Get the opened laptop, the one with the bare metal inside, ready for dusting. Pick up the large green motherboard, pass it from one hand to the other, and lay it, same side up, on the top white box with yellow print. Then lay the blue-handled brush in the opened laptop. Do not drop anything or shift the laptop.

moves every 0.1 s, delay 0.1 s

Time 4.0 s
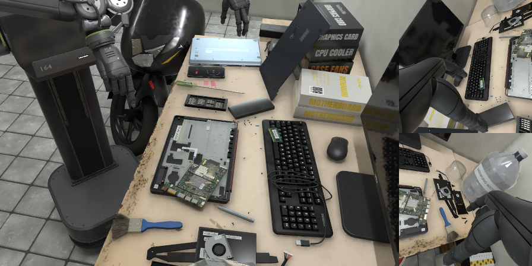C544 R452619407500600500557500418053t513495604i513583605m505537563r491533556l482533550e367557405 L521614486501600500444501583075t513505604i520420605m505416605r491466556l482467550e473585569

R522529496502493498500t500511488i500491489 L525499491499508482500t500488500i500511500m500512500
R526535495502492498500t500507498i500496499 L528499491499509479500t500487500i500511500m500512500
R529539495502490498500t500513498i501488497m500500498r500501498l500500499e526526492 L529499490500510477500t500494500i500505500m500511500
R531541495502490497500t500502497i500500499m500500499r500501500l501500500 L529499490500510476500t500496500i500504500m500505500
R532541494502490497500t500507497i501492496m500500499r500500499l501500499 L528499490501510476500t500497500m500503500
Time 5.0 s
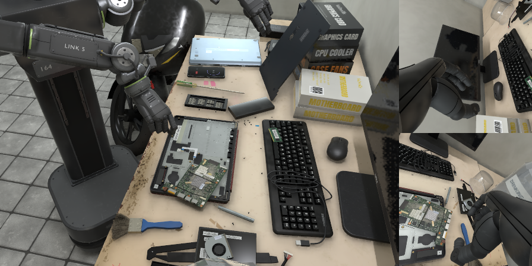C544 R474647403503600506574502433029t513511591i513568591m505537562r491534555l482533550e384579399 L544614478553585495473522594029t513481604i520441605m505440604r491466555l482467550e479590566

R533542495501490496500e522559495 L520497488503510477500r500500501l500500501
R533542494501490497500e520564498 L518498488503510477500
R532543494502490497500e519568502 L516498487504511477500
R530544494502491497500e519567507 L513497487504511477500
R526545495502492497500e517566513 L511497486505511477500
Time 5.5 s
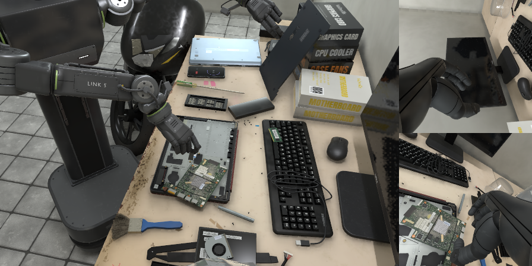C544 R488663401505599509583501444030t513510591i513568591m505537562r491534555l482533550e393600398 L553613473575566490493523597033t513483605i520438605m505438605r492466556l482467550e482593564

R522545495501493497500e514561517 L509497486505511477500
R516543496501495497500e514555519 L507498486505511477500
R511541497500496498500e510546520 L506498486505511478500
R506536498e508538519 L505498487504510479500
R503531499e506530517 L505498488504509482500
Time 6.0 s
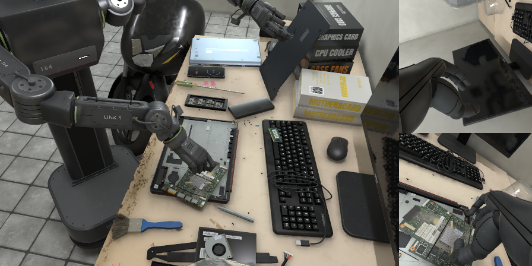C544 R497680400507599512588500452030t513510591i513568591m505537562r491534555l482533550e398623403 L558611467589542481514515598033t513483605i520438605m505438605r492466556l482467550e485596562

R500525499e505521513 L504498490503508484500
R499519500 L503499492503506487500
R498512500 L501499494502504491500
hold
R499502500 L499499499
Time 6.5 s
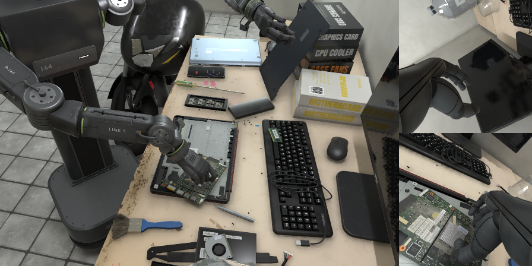C544 R498690399507599512588499453030t513510591i513568591m505537562r491534555l482533550e400631408 L560610463593523473526505596033t513483605i520438605m505438605r492466556l482467550e487599560

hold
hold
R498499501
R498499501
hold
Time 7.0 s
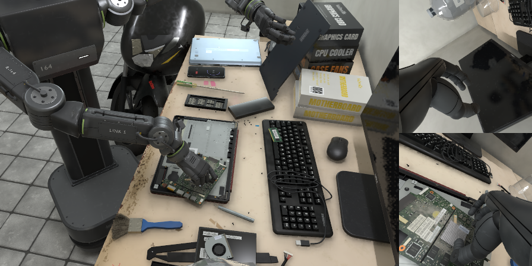C544 R498691399507599512588499453030t513510591i513568591m505537562r491534555l482533550e400631408 L560610463594523473527505596033t513483605i520438605m505438605r492466556l482467550e487599560

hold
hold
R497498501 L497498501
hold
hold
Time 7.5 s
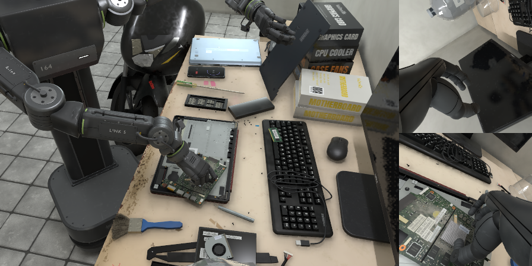C544 R498691399507599512588499453030t513510591i513568591m505537562r491534555l482533550e400631408 L560610463594523473527505596033t513483605i520438605m505438605r492466556l482467550e487599560

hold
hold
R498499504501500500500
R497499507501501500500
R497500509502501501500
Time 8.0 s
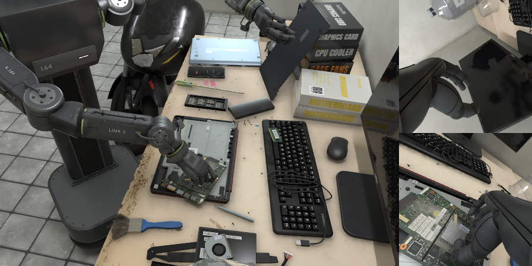C544 R498690400507599512588499453030t513510591i513568591m505537562r491534555l482533550e399631408 L560610463594523473527505596033t513483605i520438605m505438605r492466556l482467550e487599560

R497500509
R498499507
R498499504501501500500
hold
hold
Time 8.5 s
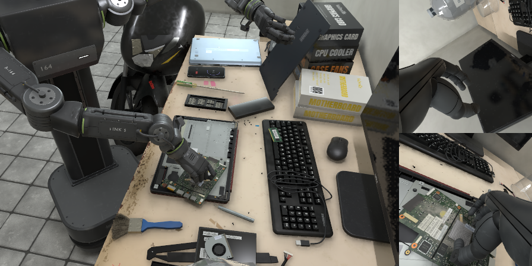C544 R497691402507599514588501452030t513510591i513568591m505537562r491534555l482533550e399631407 L560610463594523473527505596033t513483605i520438605m505438605r492466556l482467550e487599560

hold
hold
R499500501
R499503501
R499505501
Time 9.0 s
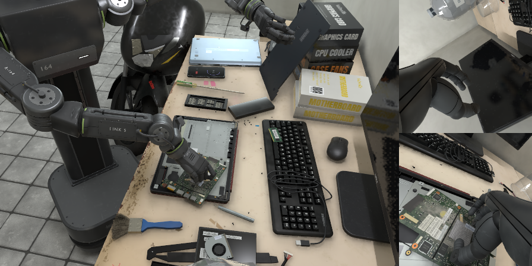C544 R497691402507599514587501451030t513510591i513568591m505537562r491534555l482533550e399631407 L560610463594523473527505596033t513483605i520438605m505438605r492466556l482467550e487599560

R499506501
R499507501
R499506501
R499506501
R498505500
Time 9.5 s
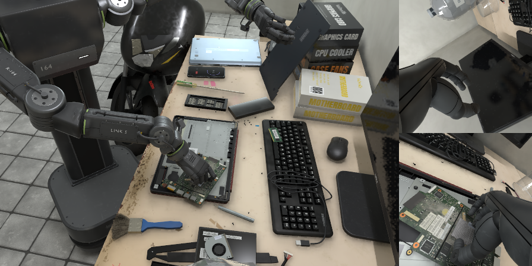C544 R497693403507599514587501451030t513510591i513568591m505537562r491534555l482533550e400633409 L560610463594523473527505596033t513483605i520438605m505438605r492466556l482467550e487599560

R498505500
R498504501
R498504501
R498503501
R498503500
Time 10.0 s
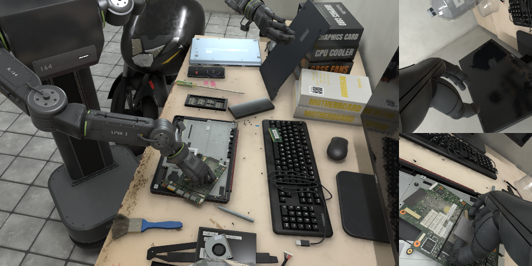C544 R497695403507599514587501451030t513510591i513568591m505537562r491534555l482533550e400634410 L560610463594523473527505596033t513483605i520438605m505438605r492466556l482467550e487599560

R498499500
hold
hold
hold
hold
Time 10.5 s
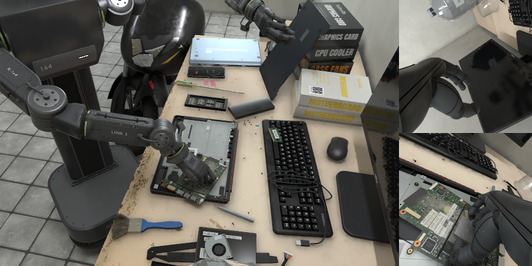C544 R497695403507599514587501451030t513510591i513568591m505537562r491534555l482533550e400634410 L560610463594523473527505596033t513483605i520438605m505438605r492466556l482467550e487599560

Ri500501500
R499499501t500505500i500495500
hold
Ri501495500
Rt501503500i501495500
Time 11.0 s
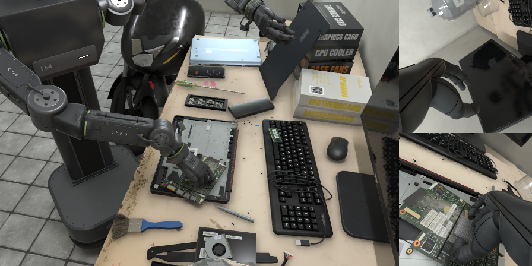C544 R497695403507599514587501451024t513514591i513564591m505537562r491534555l482533550e400634410 L560610463594523473527505596033t513483605i520438605m505438605r492466556l482467550e487599560

Ri501495500
R498500500i500495500
Rt499497500i500495500
Rt500500499i500498499
Rt500503499i501497499m500500499r500500499l501500499
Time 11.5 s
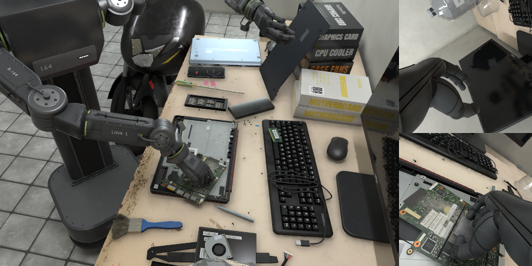C544 R498695403507599514587501451021t513515591i514559592m505537562r491534555l482533550e400634410 L560610463594523473527505596033t513483605i520438605m505438605r492466556l482467550e487599560

R498501501m500500498r500500498l501500498
R498500501t500504499i500496499m500500497
Rt500503499i500495499r500500498l500500498
Rm500500498
Rt500503499i501494498r500501498
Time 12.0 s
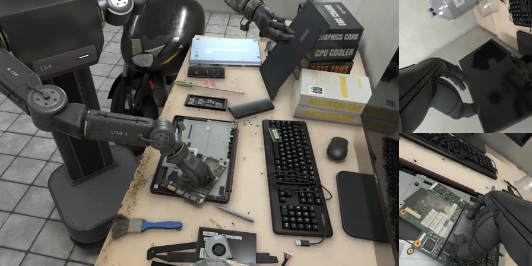C544 R497695403507599514587501451019t513517591i514560591m505537560r492534553l482533548e400634410 L560610463594523473527505596033t513483605i520438605m505438605r492466556l482467550e487599560

hold
Rt500505499i501493498m500500498r500501498l500501499
hold
Rt500506498i501491497m500500498l500501498
hold
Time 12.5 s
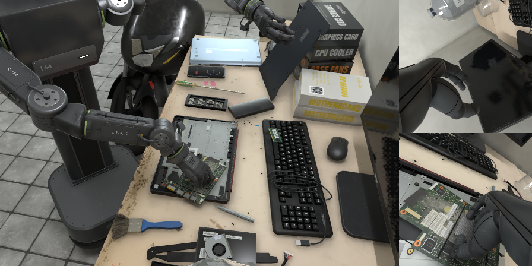C544 R497695403507599514587501451019t513517591i514560591m505537557r492535551l482534547e400634410 L560610463594523473527505596033t513483605i520438605m505438605r492466556l482467550e487599560

Rt501508498i502490497m500500499r500500498
hold
Rt501509497i502489496m500501498l500500499 L498500498501501498500
R499499501 L497500495502504494500
R499497501t501511497i502488495r500501499l500500499 L495501491503507488500
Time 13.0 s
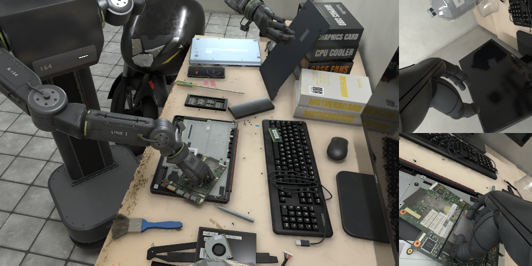C544 R497695403507599514587501451019t514517591i514559592m505537556r492535549l482534545e400634410 L560610463594522473527505596033t513483605i520438605m505438605r492466556l482467550e487599560

R498494501 L494502488505509483500
R498491501 L492502485506511480500
R498489501t501511496i502487495m500500499r500501499l500501499 L491502484506512479500
R498487501 L490503483506513478500
R498485500 L490504483506513478500
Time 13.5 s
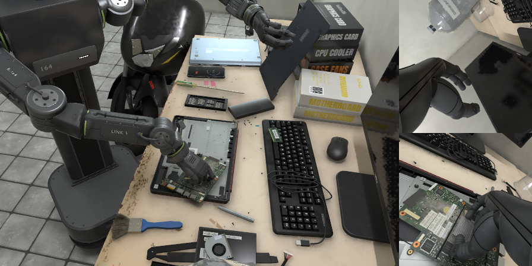C544 R497694403507599514587501451019t514516592i515559592m505538554r492536548l481535544e400633409 L559610458593506463537492592033t513483605i520438605m505438605r492466556l482467550e488601559

R498483500499499500500 L488507482506514477500
R498481500 L487508483506514478500
R497479501500498500500 L484509483506514478500
R495477502500498500500 L484510483506514478500
R494475503500496500500 L482511483506514478500
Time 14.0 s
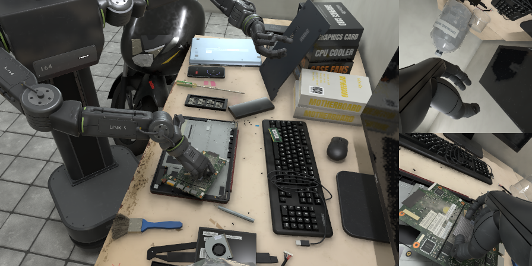C544 R497687403506599514588501452019t514516592i516559592m505538553r492537547l481535543e398630406 L554613450581481445549470582033t513483605i520438605m505438605r492466556l482467550e491606556

R492474503500495500500 L481512483506514478500
R490473504501493500500 L480514484506515478500
R488471505501492500500 L479515485506515478500
R486471506501491500500e490487485 L477517486505516479500
R485472506501490500500e489485485 L476518487505516479500
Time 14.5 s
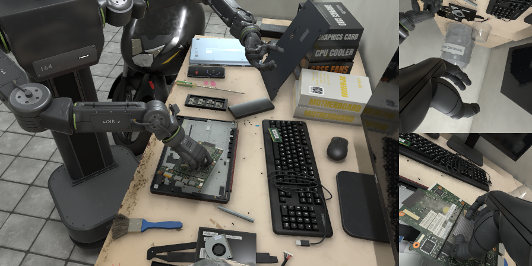C544 R495678404506599514591501458019t514516592i516559592m505538553r492537547l481535543e395626401 L547617443563467430551450570033t513483605i520438605m505438605r492466556l482467550e493609554

R485474507501489500500 L475519487505516479500
R485476506501488500500 L475519488505516479500
R485477506501489500500 L474521489505516479500
R486478506501489500500 L473522490504517480500
R487479505500490500500 L472523492504518480500
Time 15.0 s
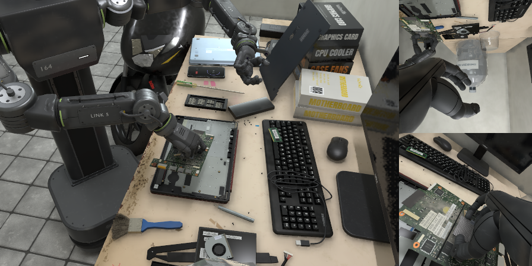C544 R490669406504599516596501472019t514516592i516559592m505538553r492537547l481535543e390622395 L538624437536458417548432555033t513483605i520438605m505438605r492466556l482467550e495612550

R487481506500491500500 L471524493504518481500
R488483505500492501500 L471525494504518481500
R489485505501493501500 L470526495504518481500
R491486504501493500500 L470526496504519481500
R492488503501494500500 L470527498503520482500
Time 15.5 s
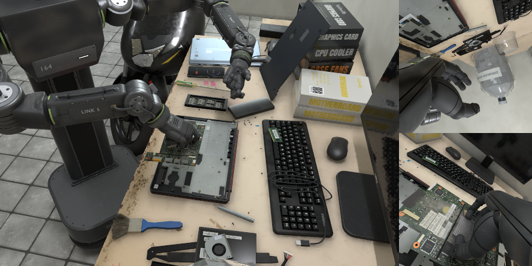C544 R485662408501599516599501483019t514516592i516559592m505538553r492537547l481535543e387619392 L526634434504458410540418540033t513483605i520438605m505438605r492466556l482467550e497615547

R493489503500495500500 L470528499503520482500
R493491502500496500500 L470529501503521483500
R495493502500497500500 L471530503503521483500
L471530505503521484500
L473528505503519485500
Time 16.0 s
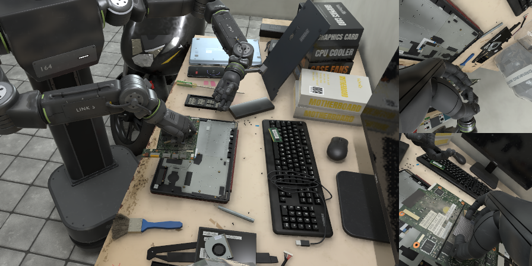C544 R483658409500599517600501490019t514516592i516559592m505538553r492537547l481535543e385618391 L513646434467466412527407526033t513483605i520438605m505438605r492466556l482467550e498619543

L475526505503518486500
L478522504502515488500
L482518504502513490500
Rt501512495i500488495m500500499 L486512503501509493500
hold
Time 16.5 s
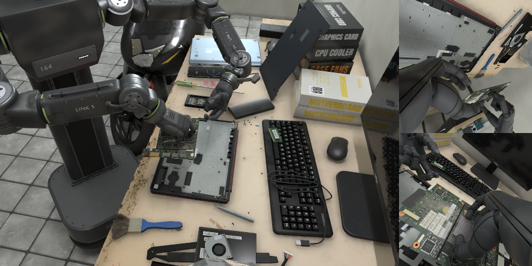C544 R483658409500599517600501490019t514516592i515559592m505538553r492537547l481535543e385618391 L504656435444476421515403519033t513483605i520438605m505438605r492466556l482467550e499622540

hold
hold
hold
L499499500
hold
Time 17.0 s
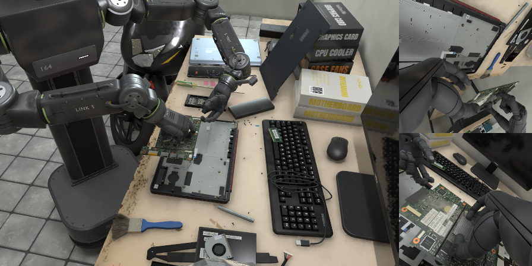C544 R483658409500599517600501490019t515517592i514559592m505538552r492537547l481535543e385618391 L502658436441478423514403518033t513483605i520438605m505438605r492466556l482467550e499622540

L497500496500501500500
L492501488499503501500
L487502480498505501500
L483503475498505501500
L482502476
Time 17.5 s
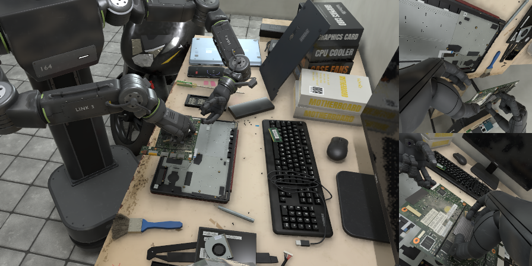C544 R483658409500599517600501490019t515517592i514559592m505538552r492537547l481535543e385618391 L500658432438476425515403519033t513483605i520438605m505438605r492466556l482467550e500625536

L484501480
L487499487500501500500
L492499492
hold
hold
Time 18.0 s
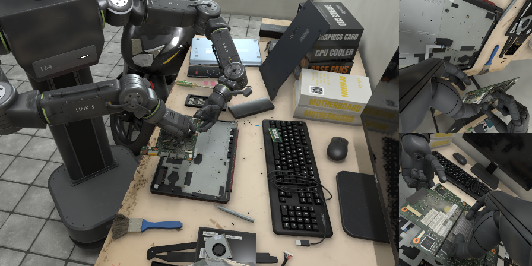C544 R483658409500599517600501490019t515517592i514559592m505538552r492537547l481535543e385618391 L496659426437475427516403519033t513483605i520438605m505438605r492466556l482467550e501628532

L498499500
Rt499511495
hold
Lt500493500i500505500m500505500
hold
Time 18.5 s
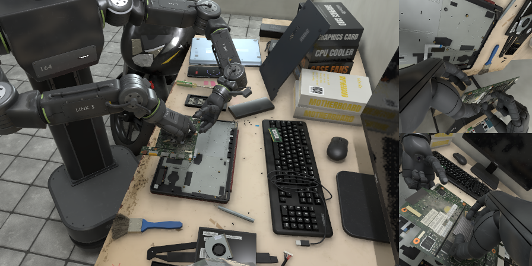C544 R483658409500599517600501490019t515517591i514559592m505538552r492537547l481535543e385618391 L495659425436475427516403519033t513483605i520438605m505438605r492466556l482467550e501628531

Lt500493500i500505500m500505500
Lt500494500i500505500m500505500
Lt500495500i500505500m500505500
Lt500495500i500505500m500505500
Lt500495500i500505500m500506500
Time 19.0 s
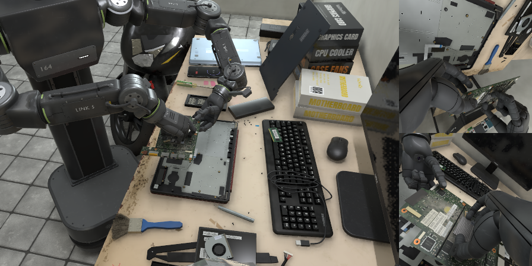C544 R483658409500599517600501490019t514517591i514559592m505538552r492537547l481535543e385618391 L495659425436475427516403519014t513473605i520446605m505447606r492466556l482467550e501628532

Lt500495500i500505500m500506500
Lt500494500i500506500m500506500
Lt500494500i500506500m500506500
Li500506500m500506500
Rt499511496i503487494 Lt500492497i499504499m500504498
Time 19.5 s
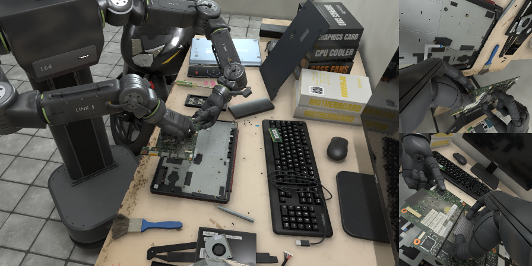C544 R483658409500599517600501490019t514517591i514559592m505538552r492537547l481535543e385618391 L495659425436475427516403519001t513467605i520453606m505454606r492466556l482467550e501628532

Lt502477489i498510495m499510493r500500498l501500498
Lt505465479i496515491m498516489
Lt506463476i496518490m498518488r500500497
Ll501500498
Lr500500498
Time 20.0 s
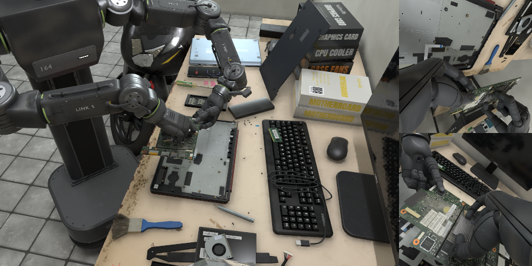C544 R483658409500599517600501490019t514517591i515559593m505538552r492537547l481535543e385618391 L495659425436476427516403519000t513464604i521456605m506455605r492466554l482467548e501628532

Lm498519488r500500498l500500498
Lr500500498l500500498
hold
Lr500500498l500500498
Rt499506498i500493497
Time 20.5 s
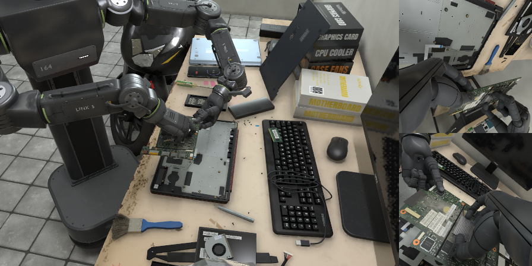C544 R483658409500599517600502490019t514517591i515559593m505538552r492537547l481535543e385618391 L495659425436476427516403518000t512464604i519455605m505455605r492467551l482467546e501627532

Rt499500500i500499500
Rt500499500i500501500 Lr500499498l500499499
Rt500498500i500502500
Rt500497500i500503500
Rt500496500i500504500
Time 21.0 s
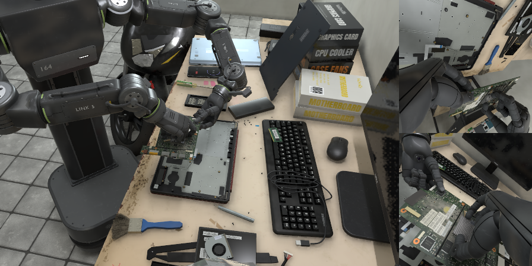C544 R483658409500599517600502490021t514516591i515560593m505538552r492537547l481535543e385618391 L495659425436476427516403518000t513464604i519455605m505455605r492466548l482466544e501627531

Rt499496499i499505499m500499504r500498502l501499502
Rm500500505r500499503l500499503
Rm500500505r500498505l501498504
Rm500500505r500499503l500499502
R498496500m500500504r500500502l501498503
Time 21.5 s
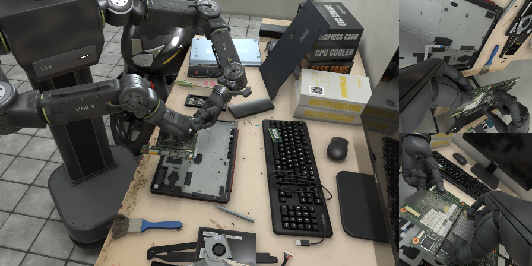C544 R483658409500599517600501490028t513512590i514566592m505537558r492535551l482534546e385618391 L495659425436476427516403518000t513464604i519455605m505455605r492466548l482466544e501628531

R498490501m500499504r500500502
R498483500t500501500
R498478500r500500502l500500501
R498477499500501500500t501501500r500500502 L501498500499498500500
R497481498500502500500t500501500 L506496498498495501500
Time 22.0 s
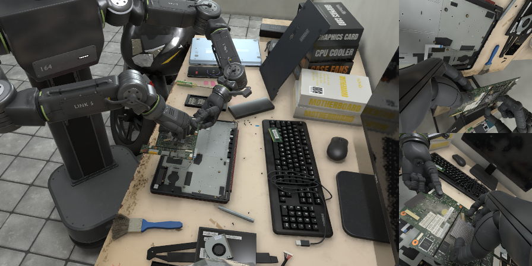C544 R482654409500599517600501490027t513512590i514566592m505536562r492534554l482532549e385616390 L495659425436476427516403518000t513464604i519455605m505455605r492466548l482466544e501628532

R496487497500504500500l500501501 L512494495498490501500
R496492494500506500500 L519492493497484502500
R495496492499508500500e495492497 L525491491496480502500
R494498489499510500500 L529490491495477502500
R492499487499513500500 L532490491495475502500
